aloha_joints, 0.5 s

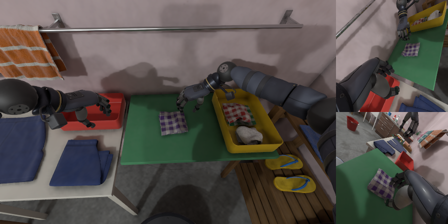R joints 74 33 -87 70 123 -62 -75, 569 -90 902, -1 14 -99, -14 98 14, 41, tips 15 19 125, 21 74 125, 4 75 125, -12 76 122, -28 78 109. L joints 112 79 -116 133 74 -44 23, 439 228 1013, 7 -5 -100, -80 60 -8, 43, tips 15 -18 124, 21 -76 125, 4 -76 125, -13 -76 122, -28 -79 109. Torso joints 711. Base. Head 0 50. Camera 127 0 1418, 64 0 -77, 0 -100 0
[1.952, 1.378, -2.031, 2.315, 1.298, -0.766, 0.401, 0.45, 0.015, -0.018, 0.124, 0.021, -0.076, 0.125, 0.004, -0.076, 0.125, -0.013, -0.076, 0.122, -0.028, -0.079, 0.109, 1.297, 0.578, -1.510, 1.228, 2.146, -1.091, -1.309, 0.43, 0.015, 0.019, 0.125, 0.021, 0.074, 0.125, 0.004, 0.075, 0.125, -0.012, 0.076, 0.122, -0.028, 0.078, 0.109, 0.711, 0.000, 0.000, 0.000, 0.000, 0.874]

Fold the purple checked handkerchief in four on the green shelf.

[1.951, 1.378, -2.032, 2.314, 1.297, -0.765, 0.401, 0.45, 0.015, -0.018, 0.124, 0.021, -0.076, 0.125, 0.004, -0.076, 0.125, -0.013, -0.076, 0.122, -0.028, -0.079, 0.109, 1.282, 0.572, -1.510, 1.226, 2.138, -1.079, -1.313, 0.37, 0.016, 0.025, 0.124, 0.021, 0.071, 0.125, 0.004, 0.074, 0.125, -0.012, 0.074, 0.122, -0.028, 0.076, 0.109, 0.711, 0.000, 0.000, 0.000, 0.002, 0.874]
